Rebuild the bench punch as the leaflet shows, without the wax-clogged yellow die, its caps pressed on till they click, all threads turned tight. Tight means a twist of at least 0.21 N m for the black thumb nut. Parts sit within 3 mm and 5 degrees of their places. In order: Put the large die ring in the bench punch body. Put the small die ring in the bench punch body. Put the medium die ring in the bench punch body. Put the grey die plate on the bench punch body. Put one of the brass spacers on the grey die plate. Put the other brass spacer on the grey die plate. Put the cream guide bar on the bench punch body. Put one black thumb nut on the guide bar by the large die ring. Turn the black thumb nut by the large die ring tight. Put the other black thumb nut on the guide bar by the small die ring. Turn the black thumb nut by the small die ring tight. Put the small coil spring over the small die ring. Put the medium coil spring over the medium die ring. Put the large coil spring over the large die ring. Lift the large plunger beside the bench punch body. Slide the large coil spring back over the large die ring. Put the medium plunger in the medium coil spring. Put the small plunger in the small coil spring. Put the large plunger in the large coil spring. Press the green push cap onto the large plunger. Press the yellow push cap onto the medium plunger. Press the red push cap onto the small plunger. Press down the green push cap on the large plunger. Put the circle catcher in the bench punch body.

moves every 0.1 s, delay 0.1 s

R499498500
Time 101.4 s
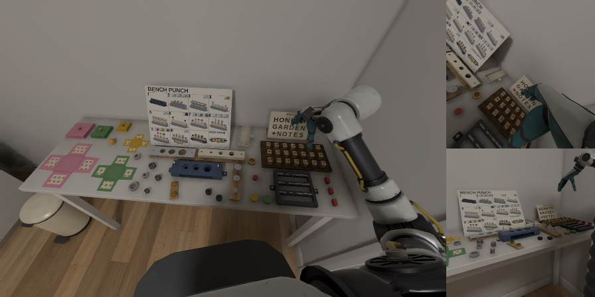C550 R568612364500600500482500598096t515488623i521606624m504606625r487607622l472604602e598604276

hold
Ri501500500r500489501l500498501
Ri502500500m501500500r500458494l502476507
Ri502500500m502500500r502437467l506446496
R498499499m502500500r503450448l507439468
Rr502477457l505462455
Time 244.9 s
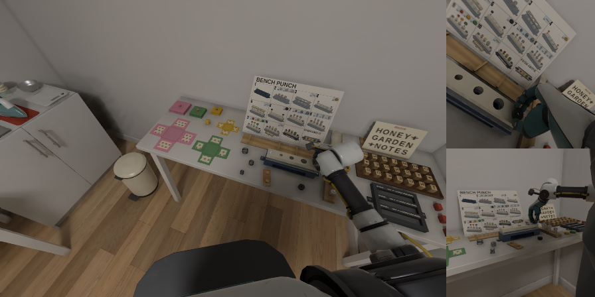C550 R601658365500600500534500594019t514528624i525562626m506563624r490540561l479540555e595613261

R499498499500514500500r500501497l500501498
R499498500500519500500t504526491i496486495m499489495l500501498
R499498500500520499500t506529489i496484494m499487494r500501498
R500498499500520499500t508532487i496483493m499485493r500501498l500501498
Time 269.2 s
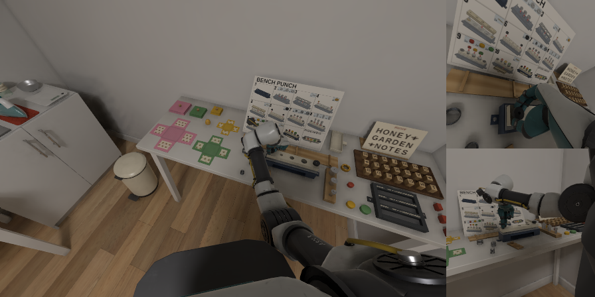C550 R554658382499600500582501558019t515529624i525563625m507562625r490541557l478541551e535622288

R498498500500560499500
R498498500500552500500
R498498500499540500500
R499498500499524500500
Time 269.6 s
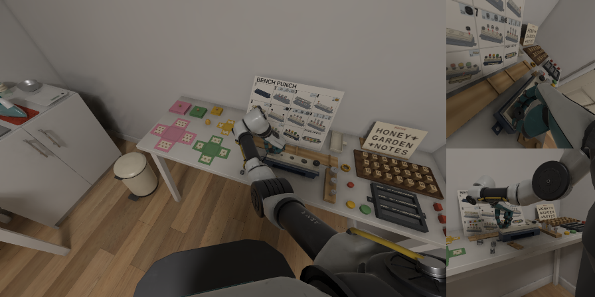C550 R554658382500600501599500487019t515529624i524562625m506562625r490543556l478541551e530608304

hold
R499497499500503500500
hold
hold
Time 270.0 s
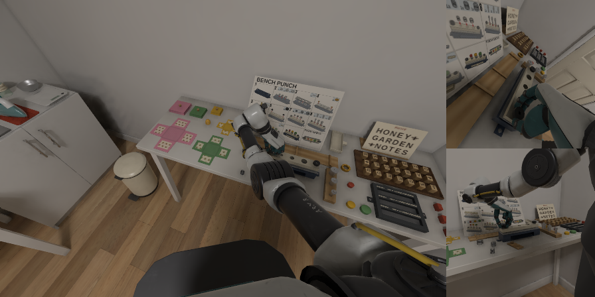C550 R554658382500600500594500466019t515529624i524562625m506562625r490543556l478541551e529601310

hold
Rt503517495i498490497m500491497
R499498499500498500500t500502500i500499500m500499500
R499498499500493500500t500498500i500502500m500502500
R499498499500486500500t500497500i500504500m500504500
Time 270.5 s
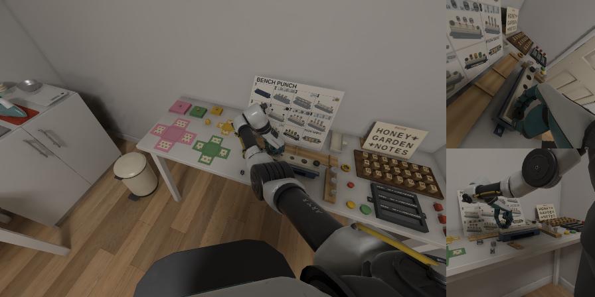C550 R554658382500600500595500467021t515527625i525564626m506563626r490543556l478541551e529601310

R499499499500471500500t500494499i500507499m500508499r500499502l500499501
R499499499500458500500i499506499m500507499r500497503l500499503
R499499498500446500500t500498500i499504500m500504500r500498506l500498506
R499497498500442500500r500499504l501499505
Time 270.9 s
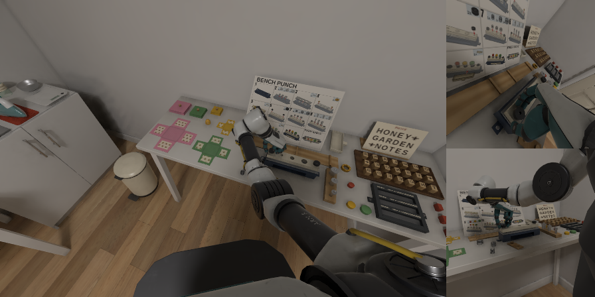C550 R554658382500600500600500507034t515522624i524570625m506571625r490541558l478540553e530611301

R500498498500439500500m500499500l501500502
R500498499501438500500t500501500i500499500r500500502l501500502
R500499499501439500500l500500502
R499498499501439500500r500500502
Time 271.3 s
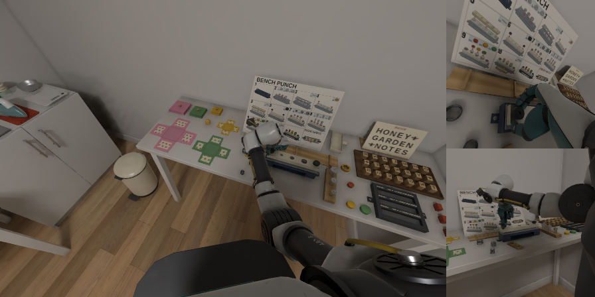C550 R554658382500600499566501575033t515523624i524571625m506571625r490541563l479539557e537623286

R499498499501439500500r500500502l500500502
R499498499500439501500r500500502
R499498500500440501500r500500502
R499498500500439501500
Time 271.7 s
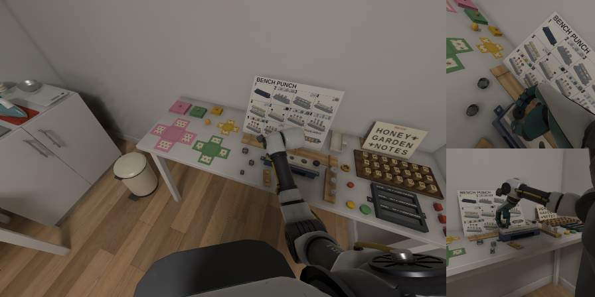C550 R554658382501600499493501600033t515523624i524570625m506571625r490541565l479539559e552626280

R499498500500440501500
R500498499500441501500
R499498500499444501500
R499497499499445501500t500504500i500495500m500496500
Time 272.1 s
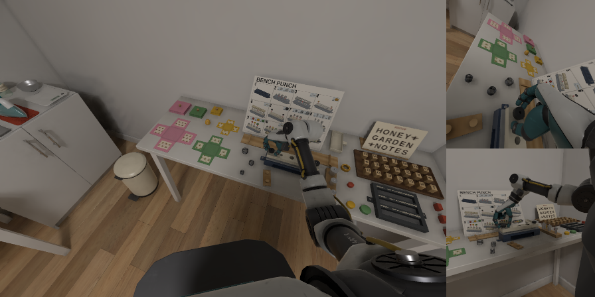C550 R554658382502600501426501567033t515523624i524570625m506571625r490541566l479539559e566619287

R499497499499454502500m500495500
R499496499500465502500t500504500i500495500m500495500
R499497498500480501500t500504500i500495500m500495500
R499497498t500504500i500495500m500495500
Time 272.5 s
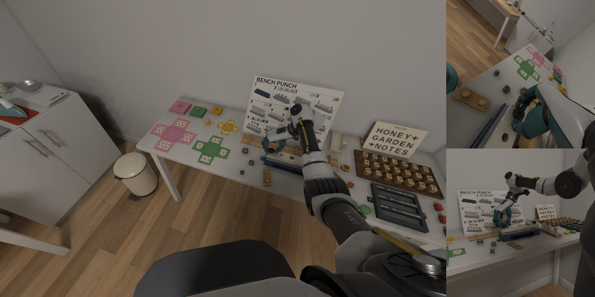C550 R554658382500600500402500519024t515526624i524565626m506565625r490541566l479539560e565608301

R499498498499502500500t500499500i500499500m500495500
R500498499499510500500t500510497i499495498m500496498r500500499l500500499
R500498499500525499500t502522493i498490496m500491495r500500497l500500497
R500499498500540499500t502526492i498489496m499490495l501500497
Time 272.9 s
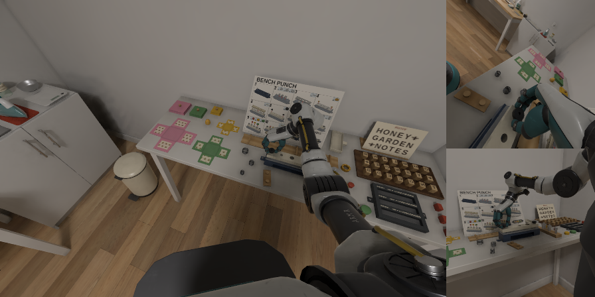C550 R554658382500600499403500522021t515527624i524563625m506563625r490541565l478539559e564607302

R499498498500551500500t502521494m499490496r500500497
R499498498500556500500t503522493r500500497l501501498
R499498499501558500500t503524491i498487496m500488495l500500498
R499498499501558500500t504527489i498485495m500486493r500500497l500500498
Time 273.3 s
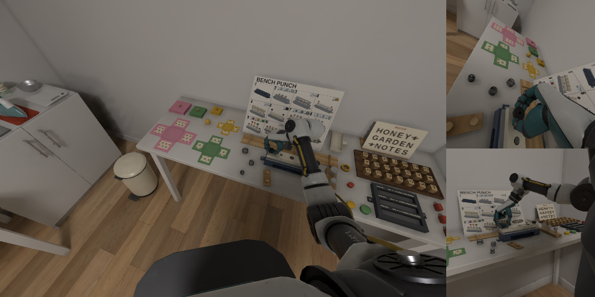C550 R554658382500600499436501577019t515529624i524563625m506564625r490540561l479540556e567618288

R499498499501559500500t504528489l500500498
R499498499500560499500i497484494m499485493r500501497l500501498
R499498499500561499500l500501498
R499498499499561499500
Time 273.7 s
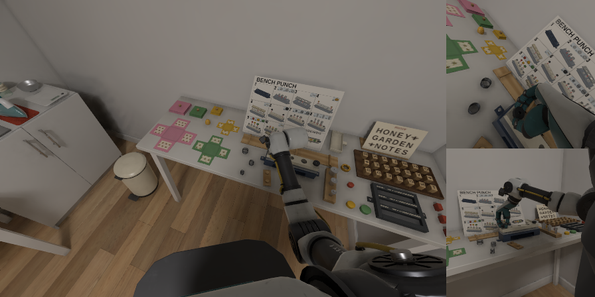C550 R554658382499600500507500600018t515530624i524563625m506563625r490541558l479540553e555625279

R499498499499561499500r499501498l500501498
R499498499499561499500
R499498499499561498500
R499498499499561499500
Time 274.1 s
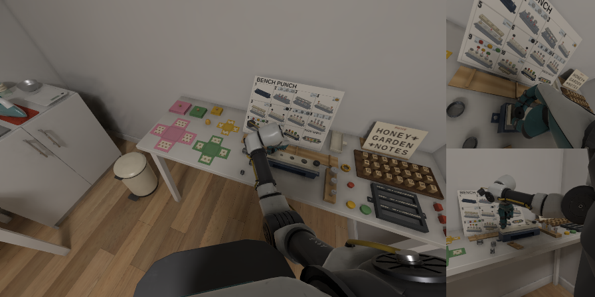C550 R554658382499600500575501566018t516529624i524563625m505563625r490542556l478542551e538624284

R499498499500561499500
R499497499500559499500
R499497499500551499500
R500497499500540500500
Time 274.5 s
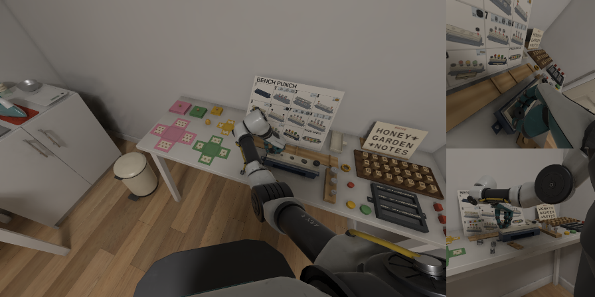C550 R554658382500600500600500494018t516529624i524563625m505563625r490542556l478542551e530612300

R500497498500524500500
hold
hold
hold
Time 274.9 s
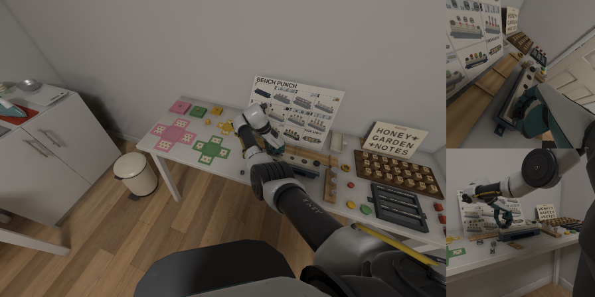C550 R554658381500600500594500466018t515529624i524563625m505563625r490542556l478542551e529601309

Rt501516495i499491497m500493497r500501500
R499497499500499500500t500502500i500499500m500499500r500500499
R499497499500494500500t500498500i500502500m500502500r500499500
R499498499500486500500t500497500i500504500m500504500r500499500
R499498499500471500500t500495500i500506500m500506500r500499502l500499501
R499498499500457500500t500495500m501506500r500501504l500499503
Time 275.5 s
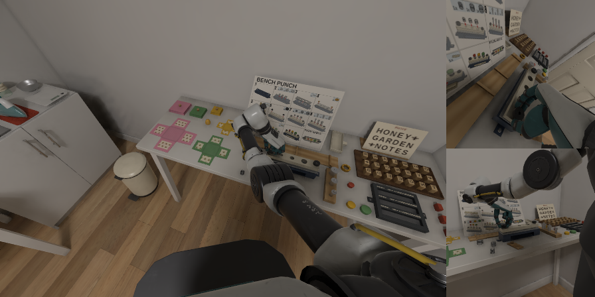C550 R554658382500600500596500473024t516526624i524565625m505565625r490541556l478542551e529604308

R499499498501446500500t500497500r500500505l501498504
R499499498501442500500m501501500r500499503l501499505
R500499498500440500500t500501500r500498504l500499503
R500498499500439500500r500498503l500500502
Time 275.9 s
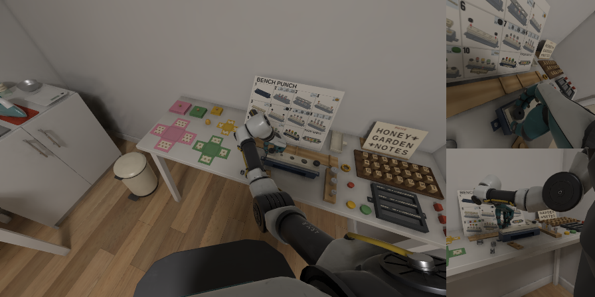C550 R554658382499600500594501535033t515522624i524570625m506571625r490541561l479540555e533618293

R500498499501439500500r500499503l500500502
R499498499501439500500r500500502
R499498499501439500500l501500502
R499498500500439501500r500501501
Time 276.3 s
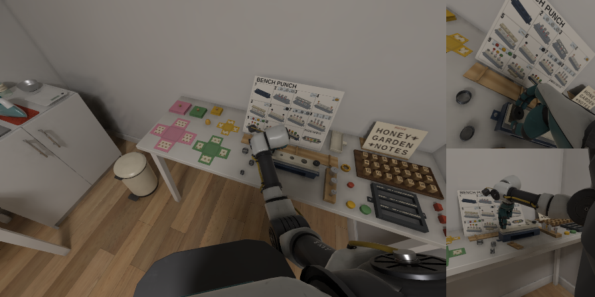C550 R554658382500600499541500591032t516523624i524570625m506570625r490539564l478539558e544626281

R499498500500439501500r500501501
R499498500500440501500
R499498499500440501500
R499498499500442501500
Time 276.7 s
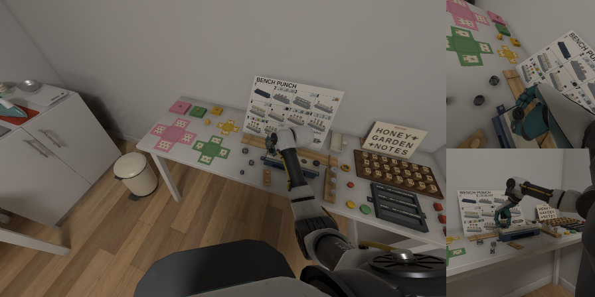C550 R554658382501600500464501593032t516523624i524570625m506570625r490540566l479539559e561623282

R499498499499444501500
R499498500499445501500t499505500i500495500m500496500
R499497500499454502500m500495500
R498497499500465502500t500505500i500494500m500495500
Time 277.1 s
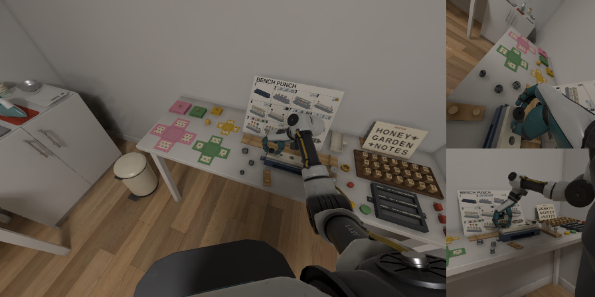C550 R554658382502600500411501545030t515524624i524569626m506570625r490540566l479539559e566613295

R499497498500480501500t500502500i500494500m500495500
Rt499500500i500494500m500495500
R500498498499502500500t499500500i500499500m500498500
R500498498500510500500t500513497i499494498m500496498r500500499
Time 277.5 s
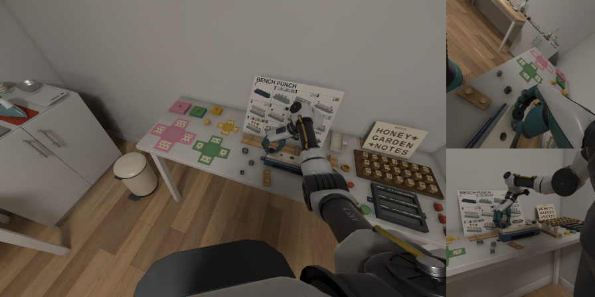C550 R554658382500600500401500514023t516526625i524564626m506564626r490540566l479539559e563606304

R500498498500526499500t502525492i498489496m500491496r500500497l500500498
R500498499500541499500t504533487i497484494m499486493
R499498499500551500500r500500497l501500497
R499498499501555500500i497483494m499484493r500500497
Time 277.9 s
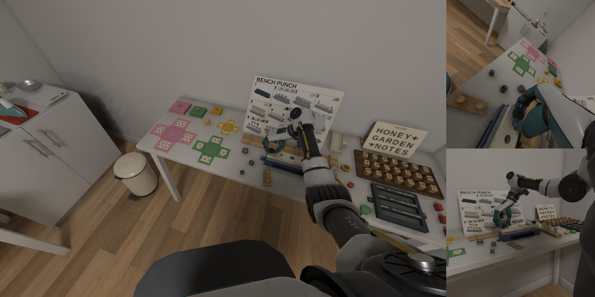C550 R554658381501600500409501542019t514529624i524563626m506564625r490540563l479540558e566612296

R499498499501557500500l501501498
R499498499500558500500r500500497l500500498
R499498499500559500500
R499498499500560500500r500501497l500500498
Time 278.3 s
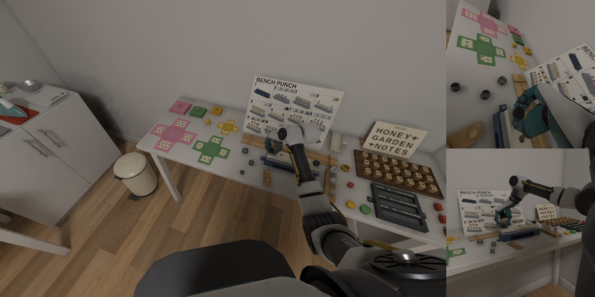C550 R554658382500600500460500592018t515530624i525563626m506563625r490540561l479540555e562622282

R499498499500561499500
R499498499500561499500
R499498499499561499500t505530488r500501498l500501498
R499498499499561499500
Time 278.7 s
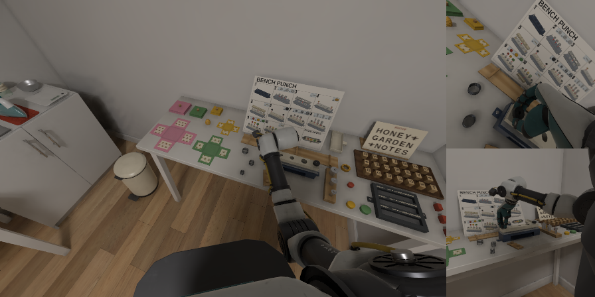C550 R554658382499600500535500594018t515529624i525563626m506563625r490541558l479540553e546626280

R499498499499562499500
R499498499499561499500i496483493r499502499l500501499
R499498499499560499500
R499497499499558500500
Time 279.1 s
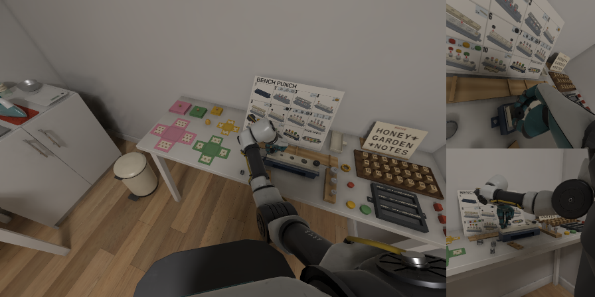C550 R554658382499600500591500540018t515529624i525562626m506563625r490542556l478541551e533619291

R499497499500551500500
R499497499500541500500
R499497499499524500500
R499497498499511500500t507531488
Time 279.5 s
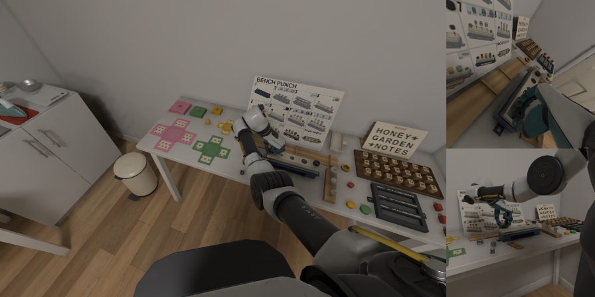C550 R554658382500600501597500475018t514529624i524562625m506563625r490543556l478542551e529605307

hold
hold
hold
hold
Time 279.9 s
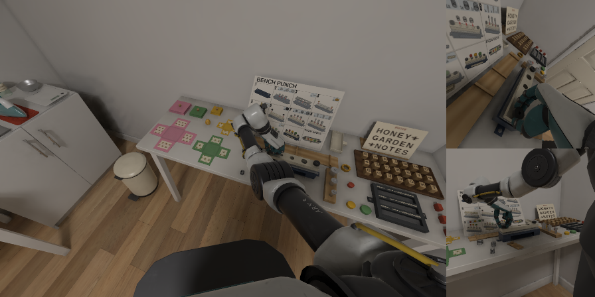C550 R554658381500600500594500466018t516529624i525563625m506563625r490543556l478542551e529601310

hold
R499496499
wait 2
Rt503525491i497486495m500488495
R499496499501499500500t501510497i499494498m500495498
R499496499500494500500t500499500i500501500m500501500
R499497499500486500500t500497500i500503500m500503500
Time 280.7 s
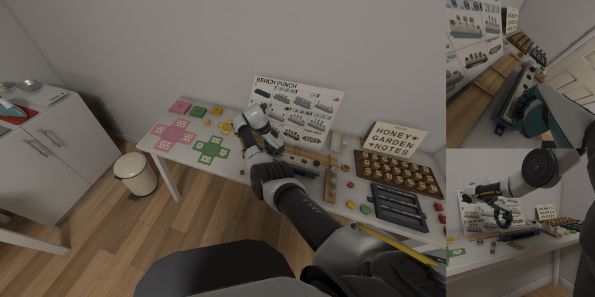C550 R554658381500600500594500467019t516529624i524563625m506563625r490543556l478542551e529601309

R499497499500471500500t500496500i500504500m500504500
R499498499501457500500t500494500i499507500m500507500r500499502l500499501
R499499498500446500500t499496500i499505500m500506499r500498506l501498505
R500499498500442500500t499498500m500503500r500499504l500498504
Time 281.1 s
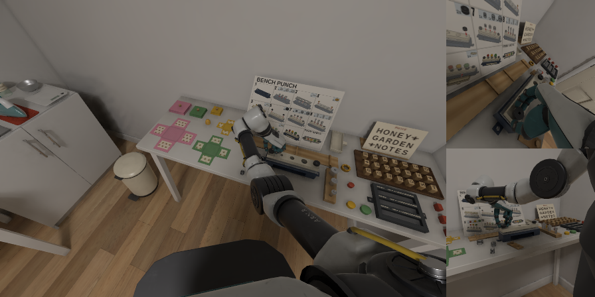C550 R554658382499600500600501499029t516524624i524568626m506568626r490543556l478542551e530611301

R500499498500440500500t499500500r500497504l501499506
R500499498501439500500t500501500i500499500m500499500r500499505
R499499498501439500500t500501500l501499504
R500498499501438500500r500501503l500500502
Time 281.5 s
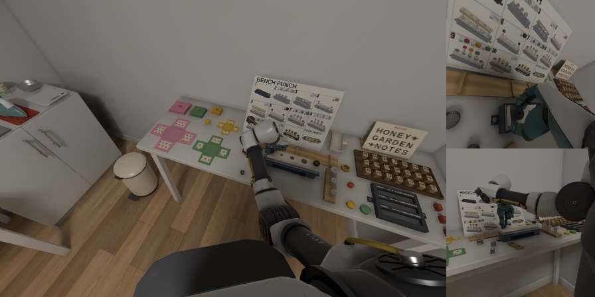C550 R554658382499600499573501568034t515522624i524571626m506571626r490540562l479539557e537623286

R499498499501438500500r500500502l500500501
R499498500500439500500r500500501
R499499499500440501500
R499499499500440501500
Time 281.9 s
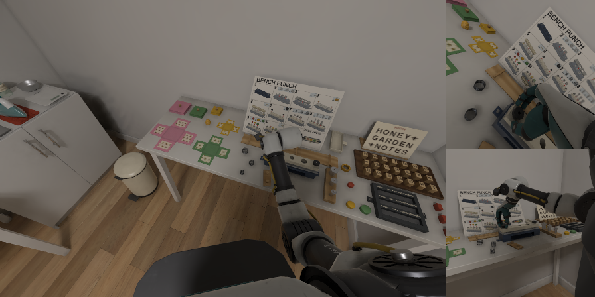C550 R554658382501600500502500600033t515523624i524570626m506571625r490540566l478539560e553626280

R499499499500440501500
R499498499499442501500
R500498500499443501500
R500497500499446502500t500505500i500494500m500495500
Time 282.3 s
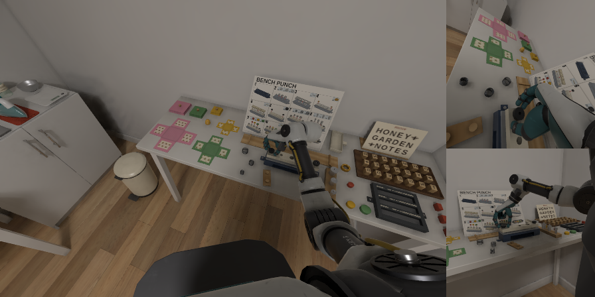C550 R554658382502600500432501573033t515523624i524570626m506571625r490540566l478539560e566619287

R499497499499454502500
R498497498500465501500t500505500i500494500m500495500
R498498498500480500500t500505500i500494500m500495500
R499497498500491500500t499500500i500498500m500495500
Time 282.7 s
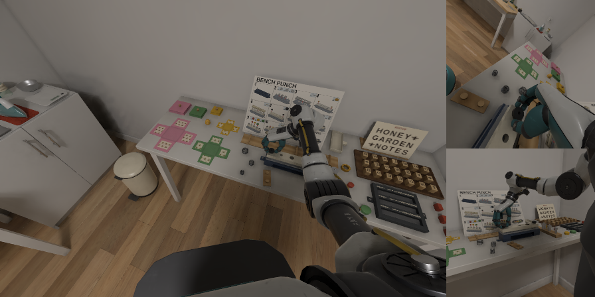C550 R554658382500600500402500522024t516526625i524565626m506566625r490540566l478539560e564608301

R500498498500502500500m500495500
R500498499500510500500t500512497i499492498m500496498r500500499
R500498499500526500500t502524493i498487496m500492496r500500497l501500497
R500498499500540500500t502525492i498487496m500491495
